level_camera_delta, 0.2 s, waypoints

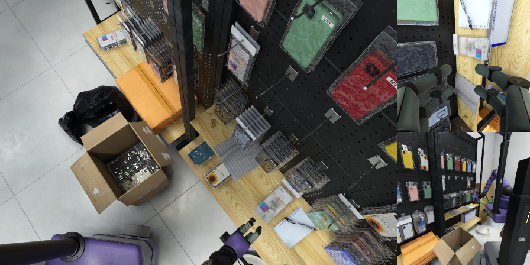R 184 1108 -5, 58 64 50, -49 77 -42, 34, tips 18 -25 146, 18 25 147, -18 25 147, -18 -25 147. Camera 1801, 0 95 30, 100 0 0

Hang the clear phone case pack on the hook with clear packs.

R500519500500500500501t500500500i500500500m500500500r500500500
